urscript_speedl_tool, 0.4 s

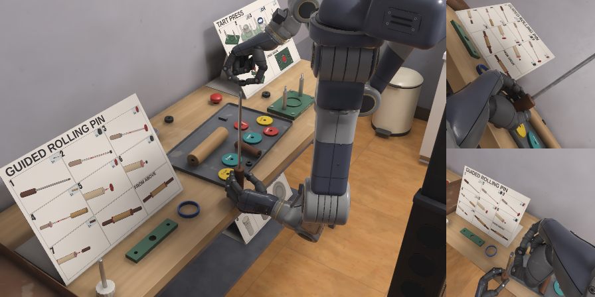R 46 572 1106, -15 91 -38, -93 0 38, 7, tips 18 31 106, 18 61 108, 6 45 63, -10 42 56, -22 42 51. L 43 837 1090, -39 -13 91, 91 11 41, 20, tips 16 -28 124, 21 -64 126, 4 -63 125, -12 -61 122, -28 -59 109. Base. Camera 904, 0 57 82, 100 0 0

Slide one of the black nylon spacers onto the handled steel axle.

speedl(in_tool([0.021, 0.000, 0.023, 0.02, -0.03, 0.01]), a=5) # right
rq_move(255) # right
set_thumb([0.000, 0.000, 0.000]) # right
set_index([0.000, 0.000, 0.000]) # right
set_middle([0.000, 0.000, 0.000]) # right
set_ring([0.000, 0.000, 0.000]) # right
set_little([0.000, 0.000, 0.000]) # right
speedl(in_tool([0.000, 0.000, 0.000, 0.00, 0.00, 0.00]), a=5) # left
rq_move(241) # left
set_thumb([0.000, 0.000, 0.000]) # left
set_index([0.000, 0.000, 0.000]) # left
set_middle([0.000, 0.000, 0.000]) # left
set_ring([0.000, 0.000, 0.000]) # left
set_little([0.000, 0.000, 0.000]) # left
set_base([0.000, 0.000, 0.000])
